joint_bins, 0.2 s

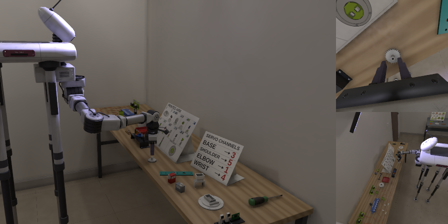R joints 90 79 -96 107 -103 88 -141, 631 -273 58, 0 0 -100, -36 -93 0, 31. Torso joints 657. Base. Camera 3 -1717 741, 43 86 -27, 90 -44 3

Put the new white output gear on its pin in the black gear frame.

128 126 125 126 125 125 127 72 128 128 128 128
